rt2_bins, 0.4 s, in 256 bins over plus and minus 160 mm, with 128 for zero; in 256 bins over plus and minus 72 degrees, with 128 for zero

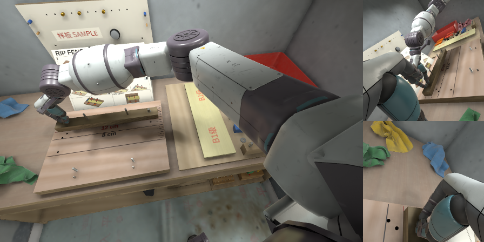R 761 242 92, 0 1 -100, 67 74 1, 0, tips 22 44 153, 24 71 155, 9 56 79. L 635 512 240, 9 -33 -94, -22 91 -35, 119, tips 21 14 152, 30 -130 154, 6 -130 154. Base. Head -27 54. Camera 143 -34 655, 53 -27 -81, -46 -89 0

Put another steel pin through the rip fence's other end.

0 128 128 126 128 128 128 255 128 124 129 127 133 129 128 128 128 128 128 128 128 128 128 0 128 128 128 128 128 128 128 128 128 128 128 128 128 128
